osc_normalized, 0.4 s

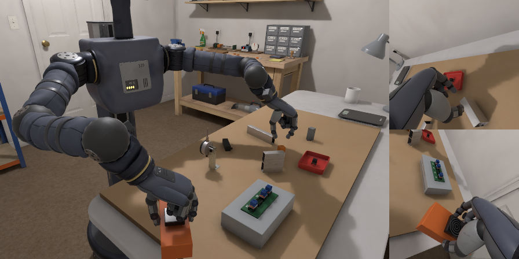R 689 -245 901, 0 1 -100, 54 84 0, 34, tips 15 14 124, 16 80 125, 6 45 62, -10 43 56, -22 41 51. L 619 264 906, 0 1 -100, -69 -72 -1, 16, tips 15 -25 125, 15 -68 125, 6 -43 74, -10 -40 66, -22 -39 59. Base. Camera 1019 -478 1282, -69 60 -41, 65 76 1

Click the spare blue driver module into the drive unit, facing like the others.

[0.000, 0.000, 0.000, 0.000, 0.000, 0.000, 0.61, 0.012, 0.000, 0.000, 0.000, 0.000, 0.000, 0.000, 0.000, 0.000, 0.000, 0.000, 0.000, 0.000, 0.000, 0.000, -0.233, -0.555, 0.048, 0.003, 0.007, 0.333, 0.68, 0.000, 0.000, 0.000, 0.000, 0.000, 0.000, 0.000, 0.000, 0.000, 0.000, 0.000, 0.000, 0.000, 0.000, 0.000, 0.000, 0.000, 0.000]
